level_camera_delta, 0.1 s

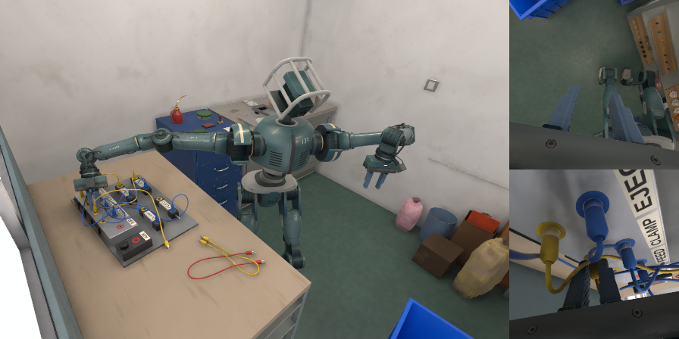R -580 745 841, 24 80 -55, 90 2 43, 12. L 507 562 863, -3 100 1, -100 -3 -5, 40. Base. Camera 817, 4 52 85, 100 -8 0

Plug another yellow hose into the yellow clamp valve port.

R499516500505499501488 L496499498500500499500 B500500500
